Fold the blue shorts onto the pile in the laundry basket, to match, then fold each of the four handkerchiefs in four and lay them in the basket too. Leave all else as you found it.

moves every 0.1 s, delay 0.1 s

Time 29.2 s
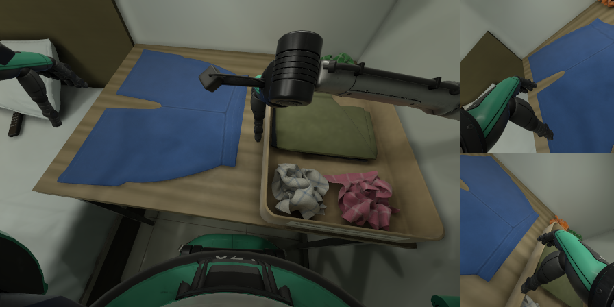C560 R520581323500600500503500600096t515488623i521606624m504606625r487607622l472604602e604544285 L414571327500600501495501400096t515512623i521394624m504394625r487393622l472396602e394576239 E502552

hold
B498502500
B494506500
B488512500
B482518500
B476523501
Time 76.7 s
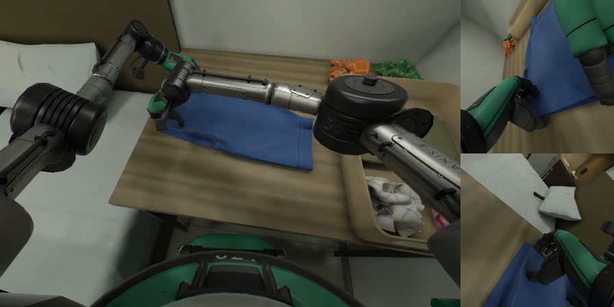C560 R455612345509598517404504528052t515513625i521580626m504580625r487580622l472582609e551551297 L467612386505598520400504506050t516485624i520420625m504420625r487423622l473421610e437556299 E502552

Rt502520496i500488498m500495498r500495500l500495500 Lt500486498i500508499m500504499r500502500l500502500
Rt501514497m500495499r500496500l500496500 Lt501484497i500510499m500506499r500503500l500503500
Rt501506499i500494500m500496500r500495500l500495500 Li500510499m500506499r500504500l500504500
Rt500499501m500497501r500495500l500495500 Lt500496499i500506500r500504500l500504500
Rt500496502i500500501m500499501r500498500l500498500 Lt499502501i500503500m500501500r500502500l500502500
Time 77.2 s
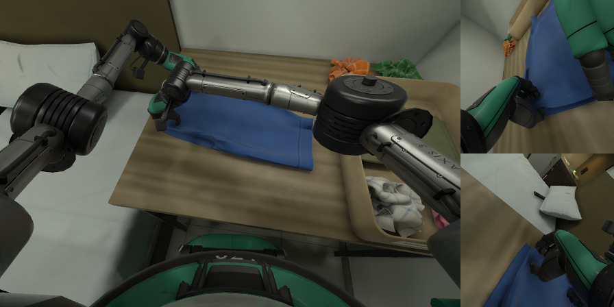C560 R455612345509598517404504528025t516532622i521569624m504574624r487572622l472574609e551551297 L467612385506598520400504506027t516469622i521427624m504427624r487427622l472425610e437556299 E502552

Rt499491502i500504501m500501501r500503500l500503500 Lt499509503i500498501m500498501r500498500l500498500
Rt499489502i500506501m500503501r500506500l501506500 Lt499513503i500497501m500497501r500496500l500496500
Rt500489501i500507501m500502500 Li501497501r500496500
Rt500491501i501507501 Lt500508501i501496501
Rt500493501i501507501l500501500 Lt500506500
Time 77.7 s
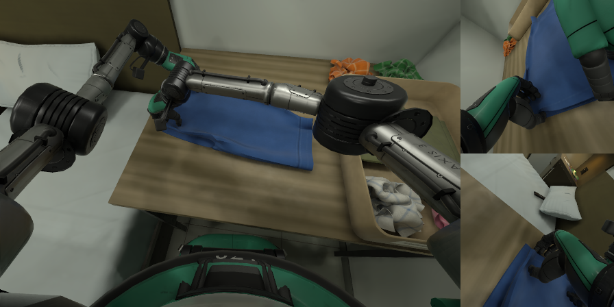C560 R455612345509598517404504528035t515522624i520570625m504575626r487575622l473576609e550551297 L467612386505598520400504506036t515477624i520427625m504426625r487426622l472424610e437556299 E502552

Rt500494501i501507501 Lt500506500
Rt500498500i501506500m500499500r500498500l500499500 Lt500502500i500498500m500501500r500501500l500501500
Rt501500500 Lt500498500
Rt501505499i500499500r500495500l500495500 Lt500495500i500502500r500505500l500504500
Rt501510499i500495500m500498500r500494500l500494500 Lt501490499i500505500m500501500r500506500l500506500
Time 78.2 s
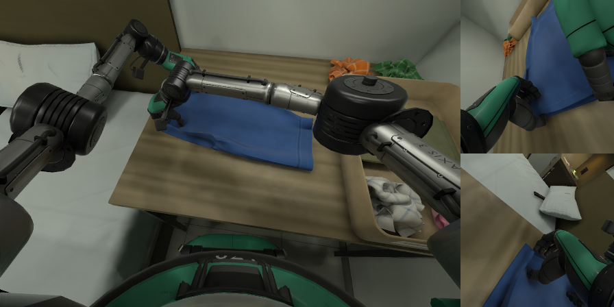C560 R455612345509598517404504528042t515517624i521574625m504574625r487574622l473576609e551551297 L467612386505598520400504506041t515483624i521427625m504426625r487425622l472424610e437556299 E502552

Rt501516497i499492499m500497499 Lt501486497i500508499m500503499r500506500
Rt501516497i500491499m500497499 Lt501490498r500504500l500504500
Rt501510498i500493499m500497499r500497500l500497500 Lt500496499m500503500r500503500l500503500
Rt501503500m500497500r500497500l500497500 Lt500501501i500503500r500503500l500503500
Rt500499501r500497500l500496500 Lt500500501l500503500
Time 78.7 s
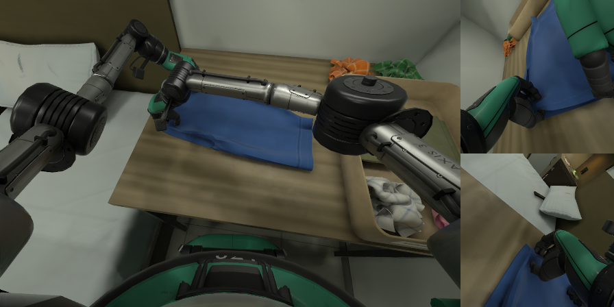C560 R455612345509598517404504528021t515533622i521567624m504571624r487568622l473570609e550551297 L467612386506598520400504506024t516470623i521432625m504429624r487433622l472431610e437556299 E502552

Rt500498501i500498500r500497500 Li500503500m500501500r500502500
Rm500499500l500497500 Lt500497500i500504500m500502500r500502500l500502500
Rr500498500 Lt500496499i500505499m500503500r500503500l500502500
Rt500501500i500497500m500498500 Lt500495499i500506499m500503500l500502500
Rt501506499i500495499m500497500r500499500l500499500 Lt500493499i500507499m500503500r500502500l500503500
Rt501507498i500494499r500499500 Lt500495499i500505499
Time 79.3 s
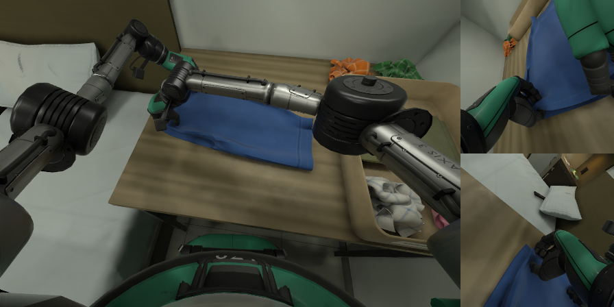C560 R455612345509598517404504528020t515532623i521565625m504568624r487563622l472565609e550551297 L467612386506598520400504506021t516469623i521434625m504433625r487437622l472435610e437556299 E502552

Rt501506499m500498500r500498500l500498500 Lt500498500m500502500r500502500
Rt500502500i500496500r500498500 Lt500501500i500503500m500502500r500503500l501502500
Rt500499501i500498500r500498500l500498500 Lt500503501i500502500m500501500
Rt500498501r500498500l500498500
Rt500498501r500498500 Lt500502501r500501500l500501500
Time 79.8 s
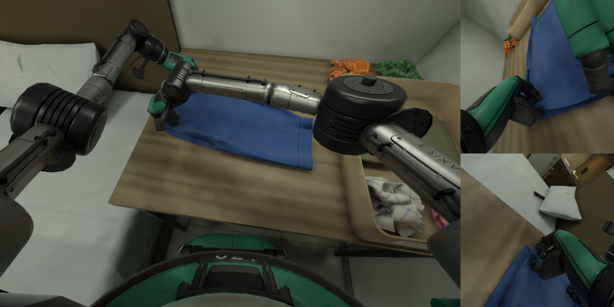C560 R455612345509598517404504528015t515534623i521563625m504565625r487561622l472563609e550551297 L467612386506598520400504506016t516467623i521437625m504435625r487441622l473438610e437556299 E502552

Rt500497501i500499500 Lt500502500
Rl500499500 Lr500501500l500501500
Rt500497501 L499500500t500502500i500501500r500499500l500500499
Rm500500501 L498497499t500503500i500498500m500498500r500496500l500496500
Rt500497501 L498494499t500506501i500494500m500495500r500491500l500492500
Rr500499500 L498492500t500506501i500493500r500491500l500490500
Rm500499500 L499493500500500499500t500505500m500496500r500491500l500491500
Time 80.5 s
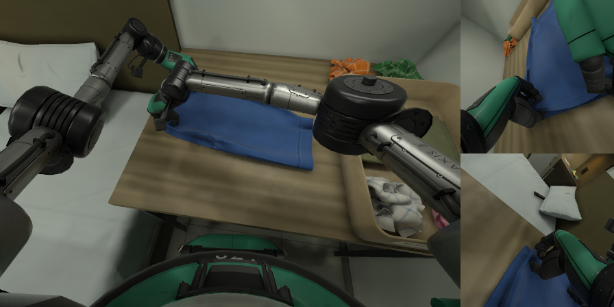C560 R455612345509598517404504528016t515532624i521562625m504565625r487559622l472561609e551551297 L467610385505598520400504506025t515473624i521434625m504432625r487435622l473434609e436557298 E502552

Rl500499500 L500496499500500498500t500505500i500495500m500496500r500493500l500493500
L500499499500499498500t500504500i500496500m500496500r500495500l500495500
L499500500500499497500t500505500i500495500m500495500r500495500l500495500
L498500500500499497500t500505500m500496500r500496500l500496500
L498500500500499498500t500505500i500496500m500495500r500495500l500495500
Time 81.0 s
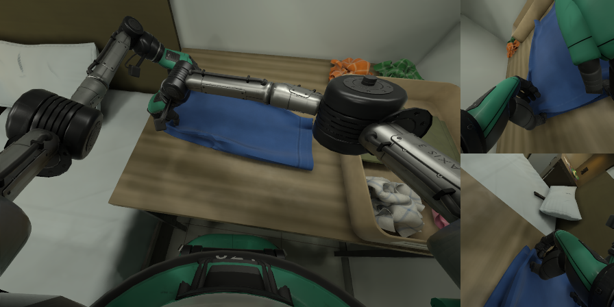C560 R455612345509598517404504528016t515532624i521562625m504564625r487558622l472560609e550551297 L466609385509597520400508505039t515480624i521426625m504426625r487425622l473424609e435558298 E502552

L499500499500499498500t500504500i500496500m500496500r500496500l500496500
L499500499500499497500t500505500i500495500m500495500r500495500l500495500
L498500500500499497500t500504500i500496500r500496500l500496500
L498500500500499497500t500505500i500495500m500495500r500495500l500495500
L499501500
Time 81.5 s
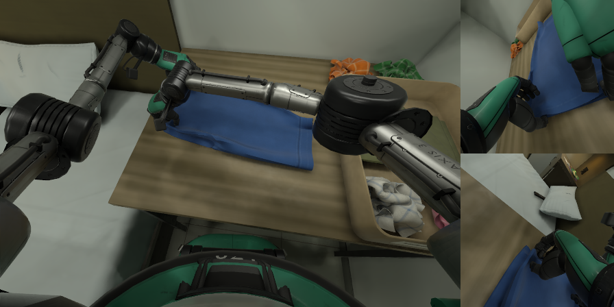C560 R455612345509598517404504528016t515532624i521562625m504564625r487558622l472560609e550551297 L466609385513597521401513503052t515487624i521420625m504419625r487419622l472417609e433559297 E502552

L500504500
L501505500
L500505500
L500505500
L500505500
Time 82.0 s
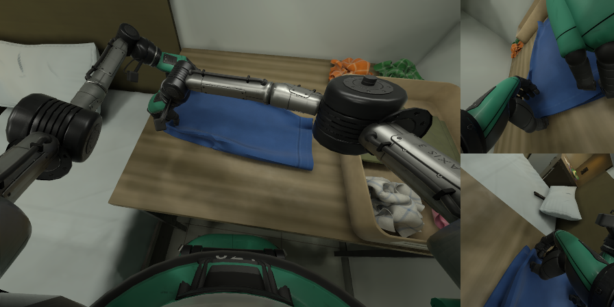C560 R455612345509598517404504528016t515532624i521562625m504564625r487558622l472560609e550551297 L466611385514597521401514503058t515489624i521417625m504416625r487416622l472414609e434559297 E502552

L500504500
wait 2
Lt500499500i500502500m500502500r500502500l500502500
L501503500t500497500i500503500r500503500
Lt500495500i500502500m500501500l500503500
Lt501488500i500504500m500502500r500504500l500504500
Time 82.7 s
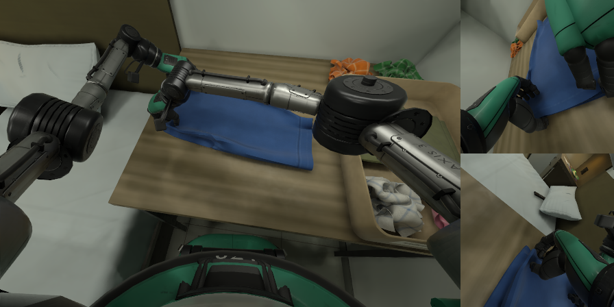C560 R455612345509598517404504528016t515532624i521562625m504564625r487558622l472560609e550551297 L466612385513597521401513503056t515489624i521419625m504418625r487418622l472416609e434559297 E502552

Lt501477497i500509499m500504499l500503500
Lt502476496i500511499m500506499r500504500l500504500
L502502500499500500500t502479495i500512498m500508499r500506500l500505500
Lt501491498i500508499m500507500r500508500l500508500
Lt500499501i500504500r500507500l500507500
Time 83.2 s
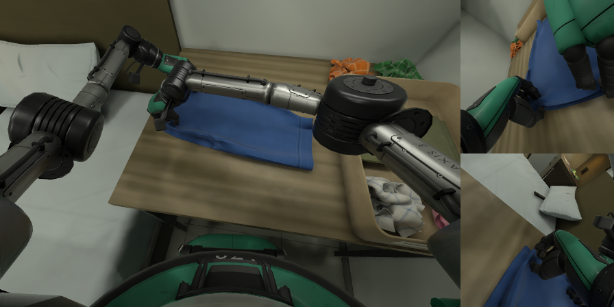C560 R455612345509598517404504528016t515532624i521562625m504564625r488558622l472560609e550551297 L466612385513597520401513503021t516464620i521431624m504425624r487424622l472422609e435559297 E502552

Lt499505503i500500501r500506500l500506500
L501500500t499507503i500498501r500502500l500502500
Lt499509502i500497501m500500501r500499500l500499500
Lt499510501i500496501r500497500l500497500
Li500499501m500502501r500499500l500499500
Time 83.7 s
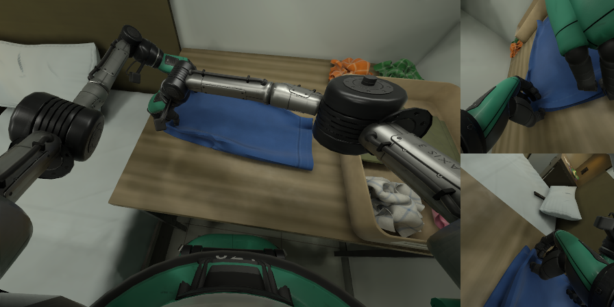C560 R455612345509598517404504528016t515532624i521562625m504564625r488558622l472560609e550551297 L466612385513597520401513503026t515470623i521431625m504428625r487430622l472428609e435559297 E502552

L501501500t500507501i501500500m500502500
L501501500500500501500t500502501i501502500m500502500r500502500l500502500
Lt501498500i500502499r500506500l500506500
Lt501489498i500506499m500502499
Lt502478494i499511497m500505498
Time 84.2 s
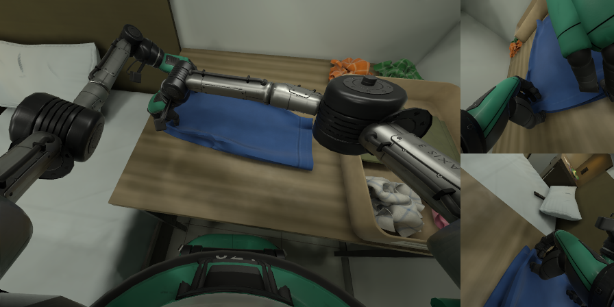C560 R455612345509598517404504528016t515532624i521562625m504564625r488558622l472560609e550551297 L467612385512597520401512503029t515475624i521431625m504430625r487432622l472431610e435559297 E502552

L501501500t503474491i499514496m500507497r500502500
Lt502484495i500510498m500505499r500502500l500502500
Lt500498500i500504500m500502501r500503500l500503500
Lt500503502i500503500r500503500l500504500
Lt500504502m500501501r500504500l500504500
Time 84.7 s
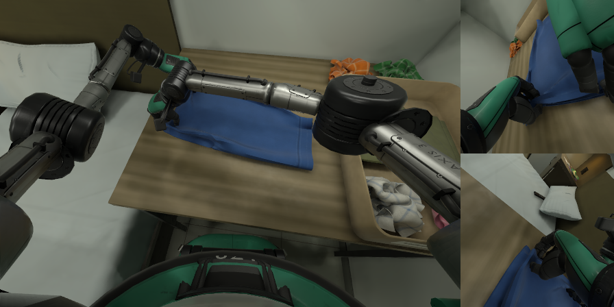C560 R455612345509598517404504528017t515532624i521563625m504564625r487558622l472560609e550551297 L467612385513597520401512503005t516457620i521439624m504436624r487437622l472435610e435559297 E502552

Lt500504502i500502500
Lt500504501i500501500r500503500l501502500
Lt500503501
Lt500503501l500501500
Li500500501
Rl500501500 Lt499502501i500499501
Ri500501500r500503500l500503500 Lt499503501i500498501m500499501r500498500l500498500
Rt500501500i500499500m500499500r500501500l500502500 L500500500t499501501i500499500r500499500l500499500
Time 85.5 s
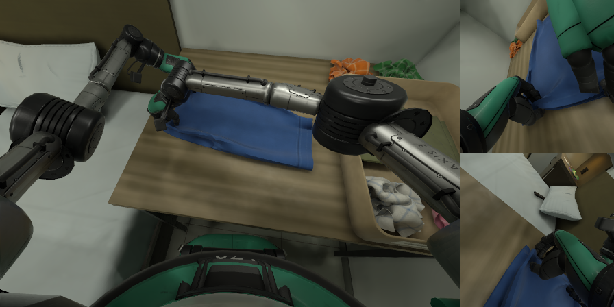C560 R455612345509598517404504528016t515532624i521562625m504564625r487558622l472560609e550551297 L467612385513597520401512503012t516466623i521439625m504437624r487441622l472439610e435559297 E502552

Rt501508498i500496499m500497499l501500500 Lt500495499i500503499m500501500r500502500l500501500
Rt502514496i500493498m500496498r500498500l500499500 Lt501490497i500506498m500503499
Rt502515495i500492497m500496498l500498500 Li500505499l500503500
Rt503521491i499487495m500494498 Lt501488496i500507498m500503499
Rt503522490i499486495m500494498 L500500500t502482493i500510497m500505499
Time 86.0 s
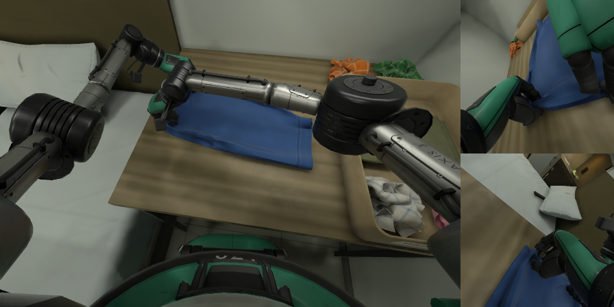C560 R455612345509598517404504528006t515540622i521560624m504561624r487558622l472561609e550551297 L467612385513597520401512503007t516462622i521441624m504438624r487442622l472440610e435559297 E502552

Rt504524488i499485495m500493498 L500499500t503474487i499515494m500507497
Rt504524487i499485494r500499500l500499500 Lt504474486i499517493m500508497r500501500
R500500500t504525487i499484494m501492497r500498500l500498500 Lt504476487i499518493r500502500l500501500
Rt504525487i500483493m501491497r500497500
L499500500t504476487i499520492m501507497r500502500l501502500
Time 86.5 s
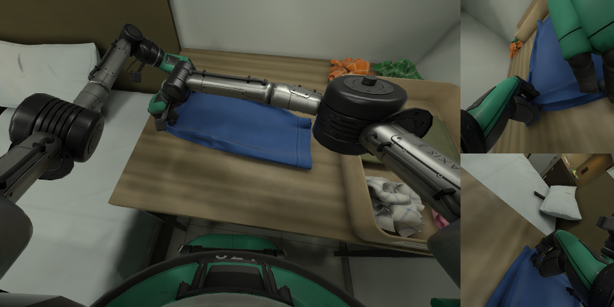C560 R455612345509598517404504528000t515544620i520558624m504560624r487558622l472559609e551551297 L467612384513597520401512503000t515455620i521441625m504442624r487443622l472441610e435559297 E502552

Rt505525487i500482493m500490496r500497499l500498500 Lt504475487
L500500500m501508497r500502499l500502500
Rm500489496r500497499 Li496520491
Rt504526486i497481492 Lt504476486i496521491m500509497
Rr500497500l500499500 Lr500501500l500501500
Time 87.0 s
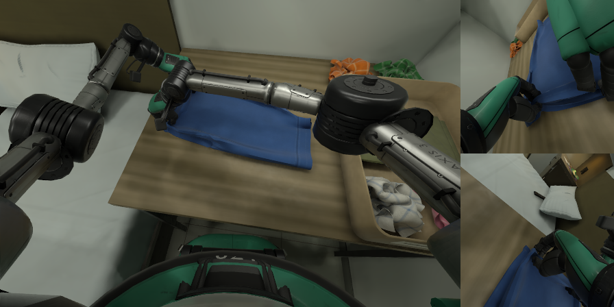C560 R455612345509598517404504528000t516545621i523558625m504560625r487556622l472556609e551551297 L467611384513597520401512503000t515453621i523441625m504442624r487446622l472444610e434559297 E502552

Ri498480492
Lt504475486m501509496r500502500
Rm501489495r501497499l501499500 Li493518492l500501500
R500499499t505527485i499480491m501488495 L500498500
R501493499 L501492500500501501500
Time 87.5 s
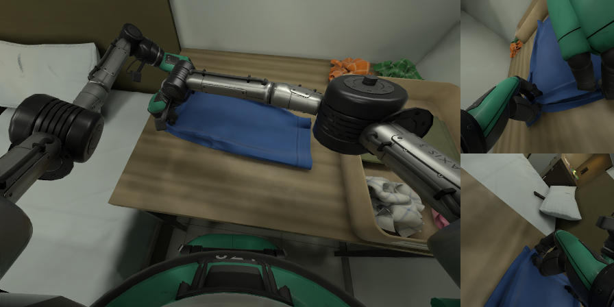C560 R455612345509598518404504528000t515544621i522558625m504559625r487555623l472555609e551551297 L467611384513597520401512503000t516453620i527444625m504442625r487447622l472445610e434559297 E502552

R502487498l500499500 L502487500500501502500i493519492m500510496
R502484497 L503483500500501502500
R502484496i492482492r500499500 L504483499501501502500i495520491
R501484496499500500500 L504482500501500502500t507475486i501523490r500501500l500501500
R501484496e504490503 L504483500500500502500
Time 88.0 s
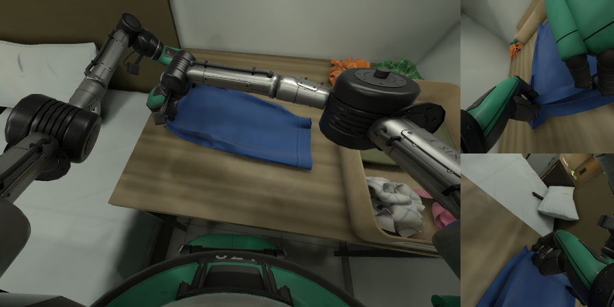C560 R457606345510598518404504528000t516546621i525556625m504558625r488552622l472554609e553548298 L468605384510597520401509505000t512453620i518441626m503442625r487447622l472446610e433559296 E502552

R501484496i501479491 L503483501500501502500
R502484497 L504483501
R502484497 L504483500500501501500
R501486497t508526486 L503486500500501502500
R500492497 L501491501
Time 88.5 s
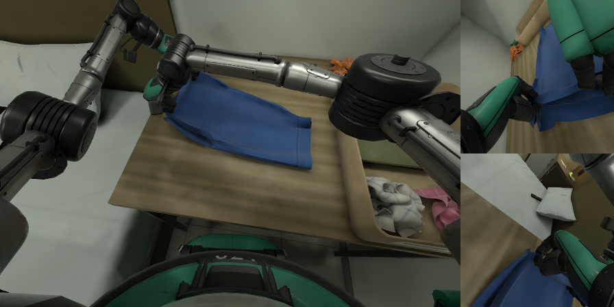C560 R458598344510598517404505528000t512546620i516558625m503558625r488552622l472554609e556544299 L470598383507598520400506506000t512453620i518441626m503442625r487448622l472447610e432558297 E502552

hold
Rm501488495r500499500l500499500
hold
hold
hold
R507491497 L508490498501500500500
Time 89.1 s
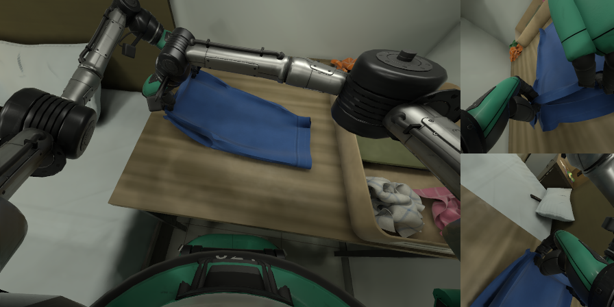C560 R458597344510598517404505529000t512547621i517558625m502558626r488552622l472553609e556543300 L470596383506598520400505507000t512453620i518441626m503442625r487448622l472447610e432557297 E502552

R515483496500499501500 L515482496501500501500
R520479495501499503500 L519478494501501503500
R520479495 L519479494500501503500
R520480496500499502500t506520490i503482493m502490496 L519479494500501502500
R519480497500499502500t505513495i503486495m502492497 L518480494500501502500
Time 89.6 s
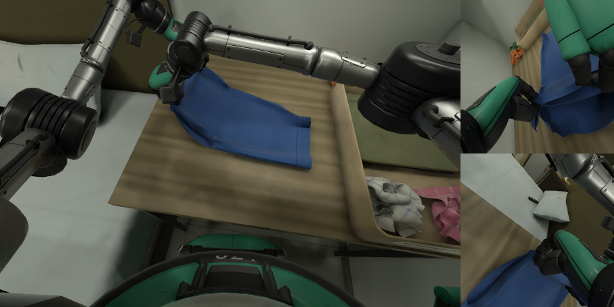C560 R466588342507598519404501527000t512547621i517558625m502558626r488551622l472553609e566541300 L477587381503598521400501508000t512453620i518441626m503442625r487448622l472447610e433557298 E502552

R519483497t504508497i503489496m502494497e522491498 L519482495
R519487495i501488496m501494497r500499500 L520485495
R519488495t503509497 L519487495
R519489495 L519488495
R519488495 L519488495
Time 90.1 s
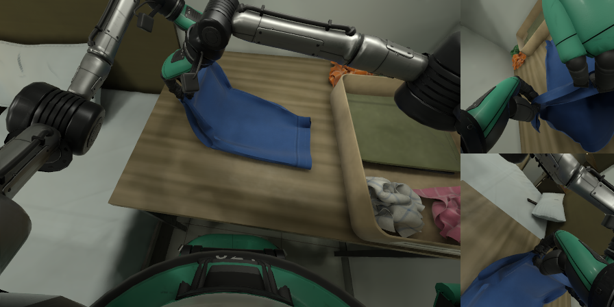C560 R477580340505598519404500527000t514545622i521558626m504557625r488551622l472553609e577538299 L487579378502598521400500508000t512453620i517441626m503442625r487448622l472447610e436556299 E502552

R520489495 L519488495
R520488495 L520488495
R518489495 L518489496
R511493496 L511493497
hold
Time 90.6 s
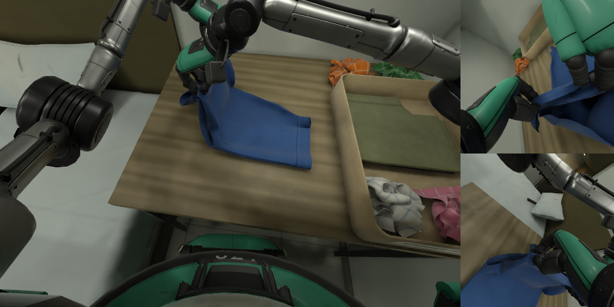C560 R487575338505598519404500527000t514546622i521558626m504557625r488550622l472553609e587536296 L497574376501598521400500508000t512453620i518441626m503442625r487448622l472447610e440554300 E502552

hold
hold
L500499500
B500498500
B498489500
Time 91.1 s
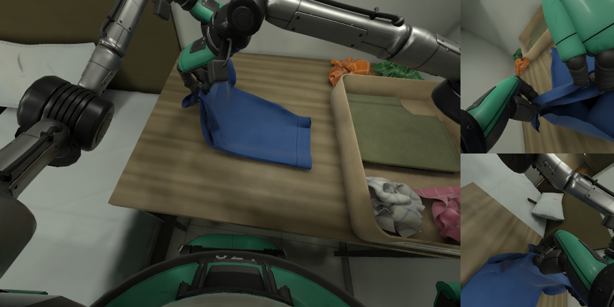C560 R487575338505598519404500527000t515546622i521558626m504557625r488550622l472553609e588536295 L497574376502598521400500508000t512453620i518441626m503442625r487448622l472447610e441554300 E502552

R501499500 B495477500
B493466500
B492457500
B490451500
B490450500
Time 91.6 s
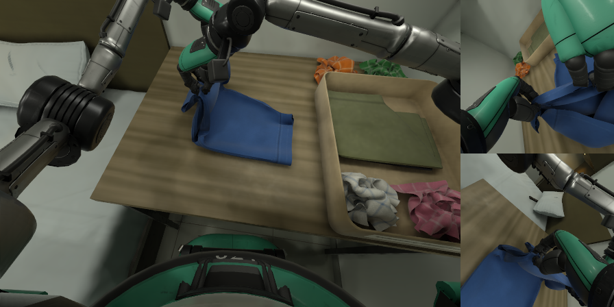C560 R487574338505598519404500527000t515546622i521558626m504557625r488550622l472553609e585536296 L497574376502598521400500509000t512453620i517441626m503442625r487448622l472447610e438554301 E502552

B490452500
B492457501
B493466500
B496478500
B498490500
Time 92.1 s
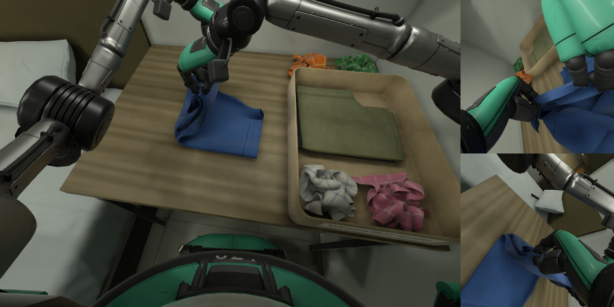C560 R487574338505598519404500527000t515546622i521558626m504557625r488550622l472553609e585536296 L497574376501598521400499509000t512453620i517441626m503442625r487448622l472447610e439554301 E502552

hold
hold
hold
hold
hold
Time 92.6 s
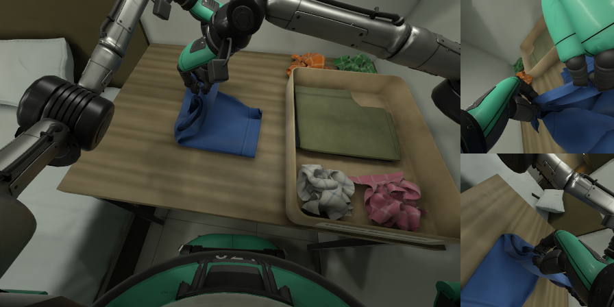C560 R487575338505598519404500527000t515546622i521558626m504557625r488550622l472553609e588536295 L497574376502598521400500508000t512453620i518441626m503442625r487448622l472447610e441554300 E502552

hold
hold
hold
hold
hold
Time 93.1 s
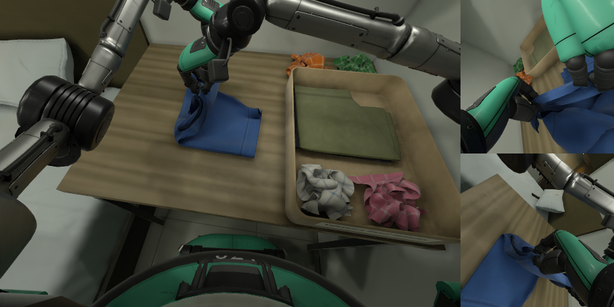C560 R487575338505598519404500527000t515546622i521558626m504557625r488550622l472553609e588536295 L497574376502598521400500509000t512453620i517441626m503442625r487448622l472447610e441554300 E502552

hold
hold
R503507499501500502500 L503507499500500502500
R506515498501500504500 L506515498500500504500
R509519497501500504500 L508520498501500505500
R508519497501500504500 L508519498501500505500
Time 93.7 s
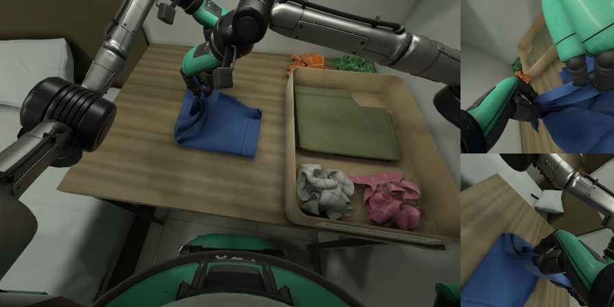C560 R488578338502598519404497527000t515546622i521558626m504557625r488550622l472553609e590538294 L498577375499598520400497509000t512453620i517441626m503442625r487448622l472447610e442555300 E502552

R507519497501500505500 L508519498501500504500
R507518497501500505500 L507519498500500504500
R507518497501500505500 L507519498500500505500
R507519498501500504500 L507519498501500505500
R506522498501500503500 L507522498
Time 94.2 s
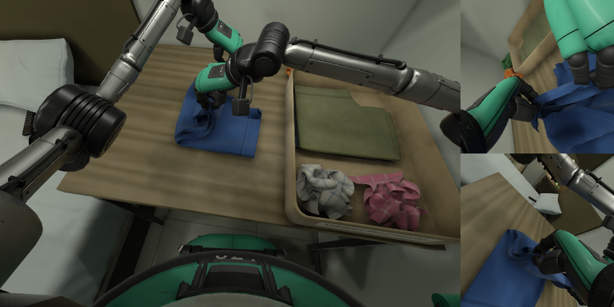C560 R492587337494598521404488527000t514546622i521558626m504557625r488550622l472553609e597545289 L502587375491597521401489508000t512453620i517441626m503442625r487448622l472447610e445558299 E502552

R505524498 L505524499
R504525498500500500500 L504525499
R504525498e502507496 L504525499
R504525498e501506497 L504525499
R505524498t503513494i499487495m500493497 L504523499
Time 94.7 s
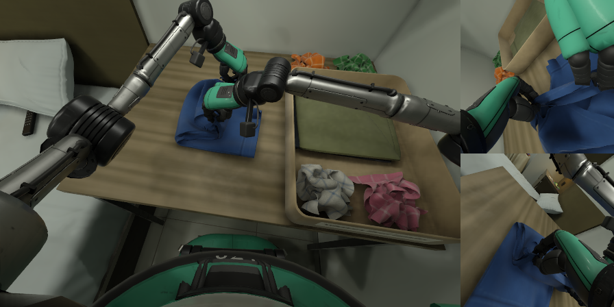C560 R494600336492597522405486526000t514546622i521558626m504557625r488550622l472553609e599551286 L505600374488597522401486508000t512453621i517441626m503442625r487448622l472447610e447562297 E502552

R503515499t503517492i499485494m500492497 L502514499
Rt504520490i499483493m501491496
Rt504518491
Rt502511496i499488496m501494498l500499500
Rt502509497
